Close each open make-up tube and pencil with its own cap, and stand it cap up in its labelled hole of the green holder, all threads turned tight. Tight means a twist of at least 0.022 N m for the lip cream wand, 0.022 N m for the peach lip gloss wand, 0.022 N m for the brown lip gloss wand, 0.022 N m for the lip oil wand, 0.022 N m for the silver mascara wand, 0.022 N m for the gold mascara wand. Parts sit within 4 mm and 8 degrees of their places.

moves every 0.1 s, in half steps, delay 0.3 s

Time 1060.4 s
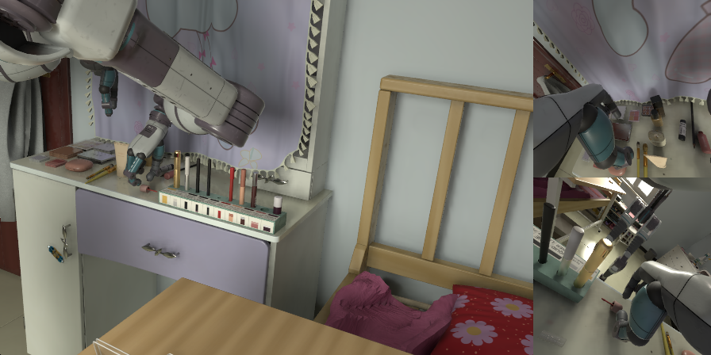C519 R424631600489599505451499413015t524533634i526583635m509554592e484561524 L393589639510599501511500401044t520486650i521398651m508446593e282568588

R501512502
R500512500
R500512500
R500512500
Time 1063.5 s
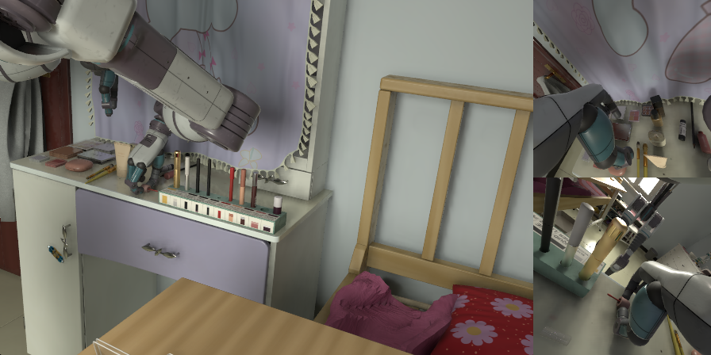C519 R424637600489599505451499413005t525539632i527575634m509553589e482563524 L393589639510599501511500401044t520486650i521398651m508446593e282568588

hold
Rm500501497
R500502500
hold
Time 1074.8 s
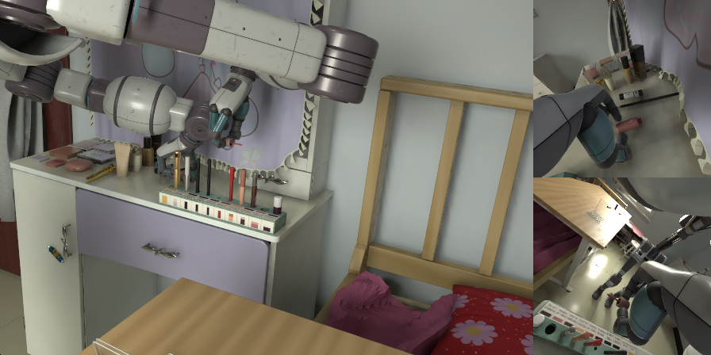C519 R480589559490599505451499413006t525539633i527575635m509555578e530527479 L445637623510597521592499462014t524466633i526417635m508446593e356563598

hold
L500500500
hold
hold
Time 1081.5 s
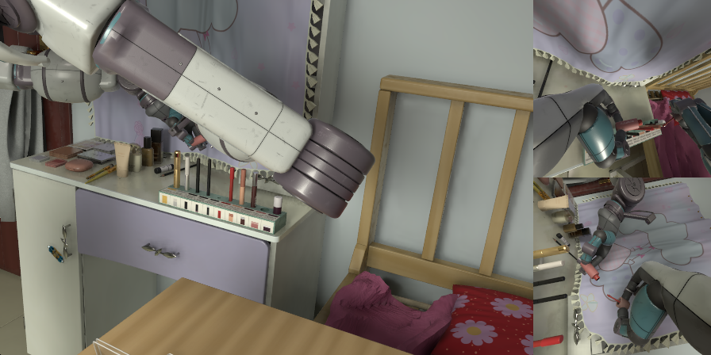C519 R485580586562560551466461586005t524539633i527574635m509555578e522561437 L459600592547544423447445436005t523461632i527426635m509444578e305560601

R485516511521514502500
R484514509512508501500
R489510505504504500500e484516509
R495506502502502499500e496504506
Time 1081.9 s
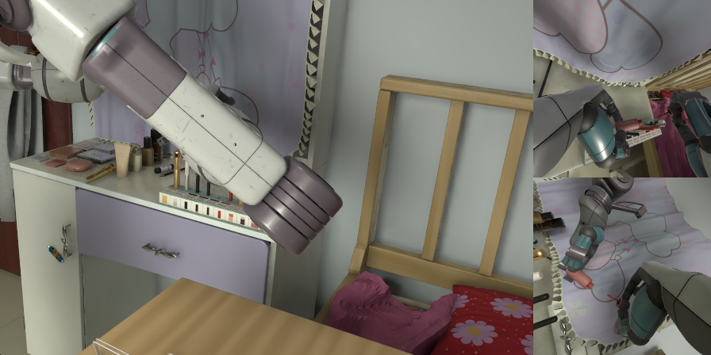C519 R485580589566552554479444580005t524539633i527574635m509555578e512576438 L459600592547544423447445436005t523461632i527426635m509444578e305560601

hold
hold
hold
R499502498502502499500
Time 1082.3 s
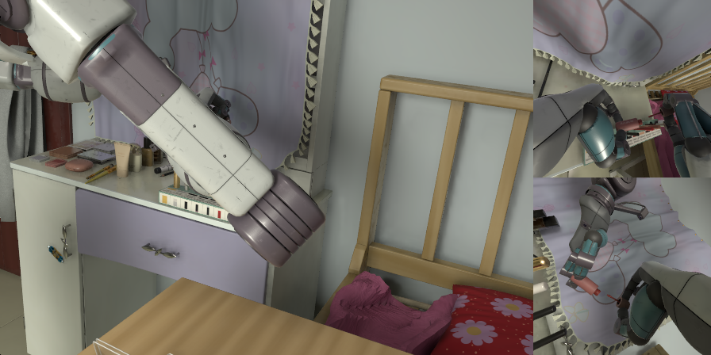C519 R482582590568549554483438576005t524539633i527574635m509555578e507581440 L459600592547544423447445436005t524461633i527426635m509444578e305560601

R498504496503504503500
R499508492507508506500
R497510488510510507500
R494514487511512506500
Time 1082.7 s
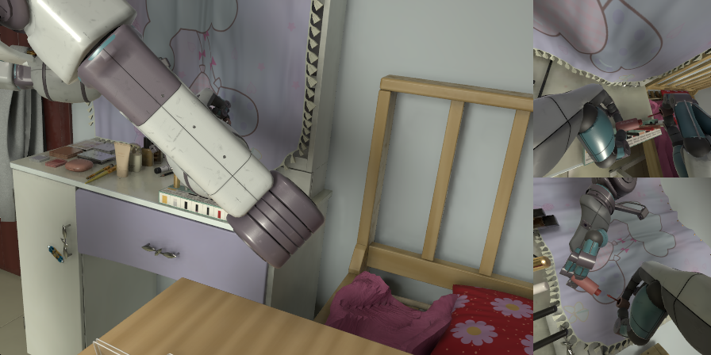C519 R482583590569548554484437576005t524539633i527574635m509555578e507582440 L459600592547544423447445436005t524461633i527426635m509444578e305560601

R491514491510510507500
R492512497507508506500
R494510501
R496506502502502499500
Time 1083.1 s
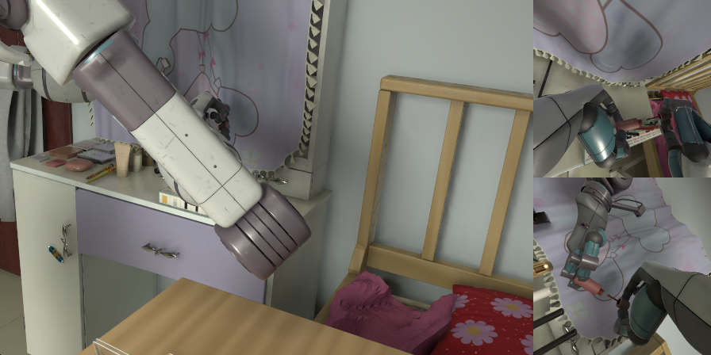C519 R481584588570548553491432573005t524539633i527574635m509555578e503586439 L459600592547544423447445436005t524461633i527426635m509444578e305560601

hold
hold
Rt503513495
hold
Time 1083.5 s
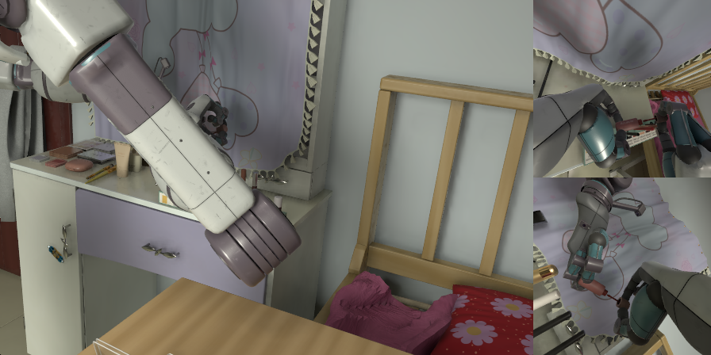C519 R480586588571548552495430571005t524539633i527574635m509555578e499590439 L459600592547544423447445436005t524461633i527426635m509444578e305560601

hold
R496498502501500502500
R495500502
R492504501
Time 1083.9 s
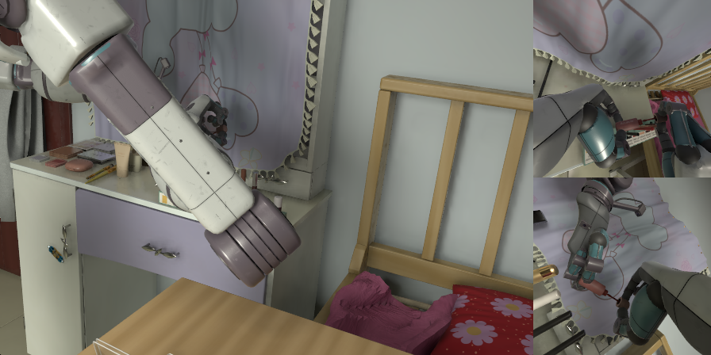C519 R480586588571548552495430571005t525539633i527574635m509555578e499590439 L459600592547544423447445436005t524461633i527426635m509444578e305560601

R491506504
R491506504
R491506504
R491508504
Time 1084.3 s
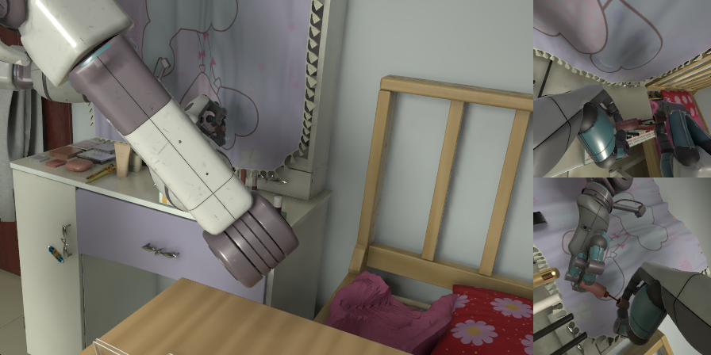C519 R479587588570548552496429571005t525539633i527574635m509555578e498590439 L459600592547544423447445436005t524461633i527426635m509444578e305560601

R491506504
R491506504
R491506504
R491506504
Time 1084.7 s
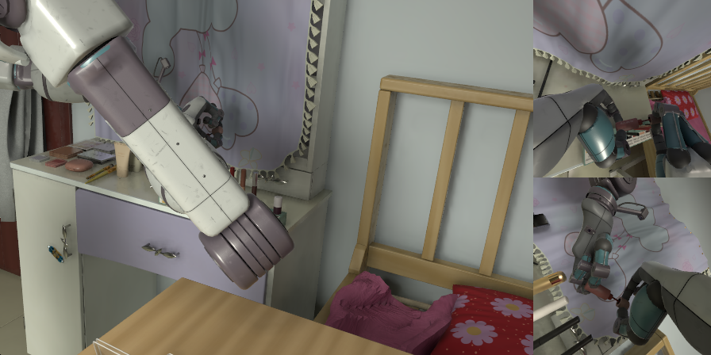C519 R477588589570548552496429571005t525539633i527574635m509555578e497592440 L459600592547544423447445436005t524461633i527426635m509444578e305560601

R493506503e499500507
R493506503
R495504502
hold
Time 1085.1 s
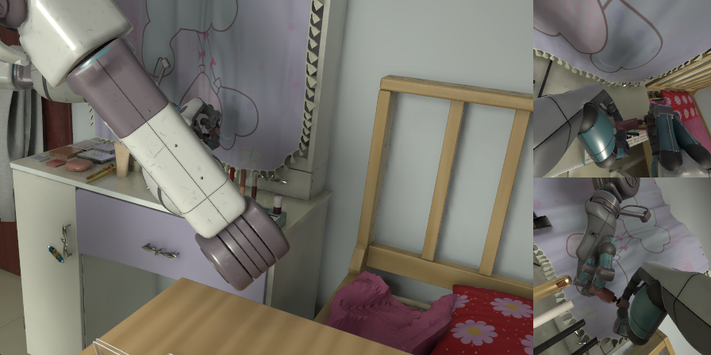C519 R475589590570548552496429571005t525539633i527574635m509555578e495593441 L459600592547544423447445436005t524461633i527426635m509444578e305560601

hold
hold
R498500501498500496500
R495498502496498491500
R493498503492498488500
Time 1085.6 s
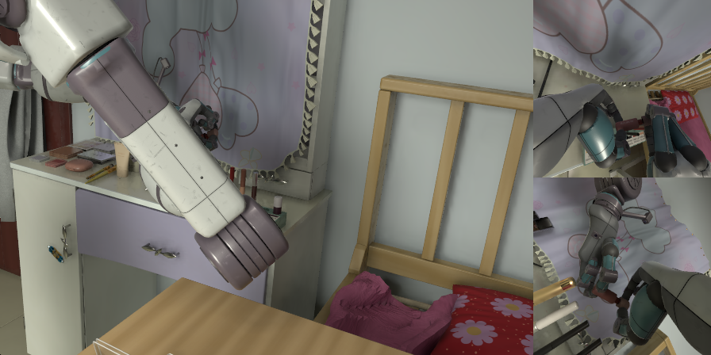C519 R474590590570548552496429571005t525539633i527574635m509555578e495593442 L459600592547544423447445436005t524461633i527426635m509444578e305560601

R493498503493500490500
R495500502497500493500
Lt504487495
R500502500
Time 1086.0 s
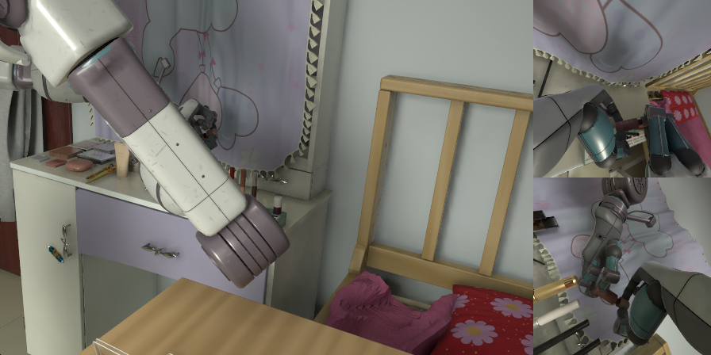C519 R473589590573546551491432573005t525539633i527574635m509555578e495593443 L459600592547544423447445436005t524461633i527426635m509444578e305560601

R502504499
R504506498
R501506497
R500504496
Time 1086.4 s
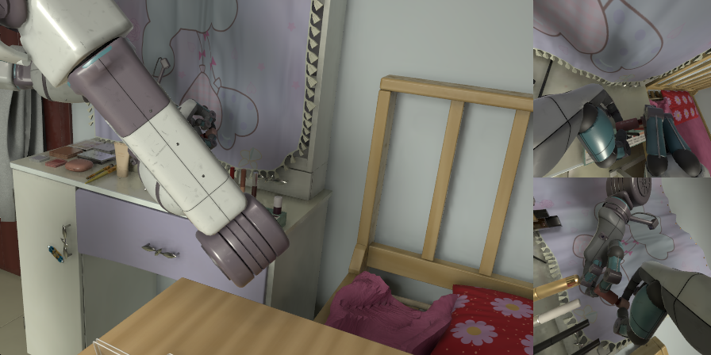C519 R473589591574544551489433573005t525539633i527574635m509555578e495593444 L459600592547544423447445436005t524461633i527426635m509444578e305560601

R499504494
R499502494
hold
R501500502
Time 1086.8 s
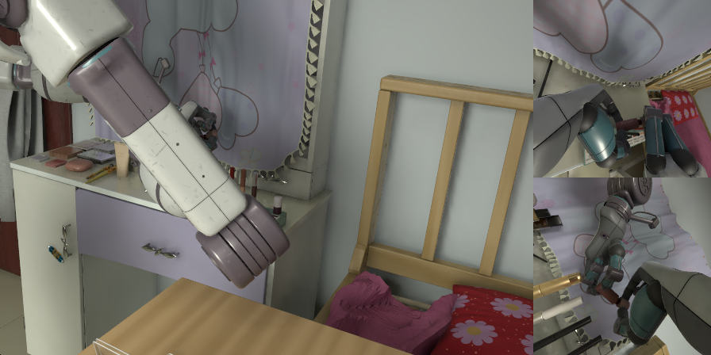C519 R474590590574544551490433573005t525539633i527574635m509555578e495593443 L459601592547544423447444436005t525461633i527426635m509444578e305560601

R504502509
R504500514
hold
R500498500501500502500
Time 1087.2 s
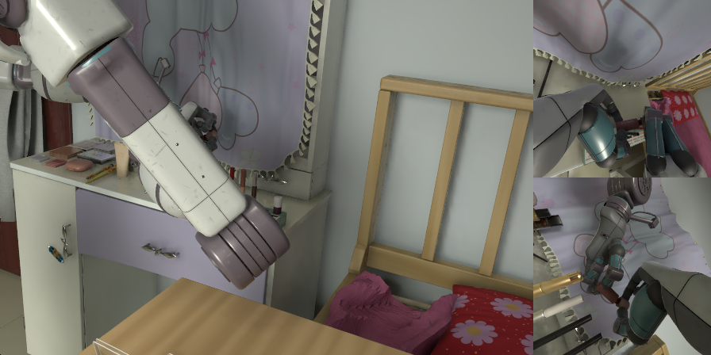C519 R474591590574544551490433573005t525539633i527574635m509555578e495593442 L459600592547544423447445436005t525461633i527426635m509444578e305560601

R498500495502500505500
R498498495503500507500i503486493
R497498497504500509500
R497498499504500509500
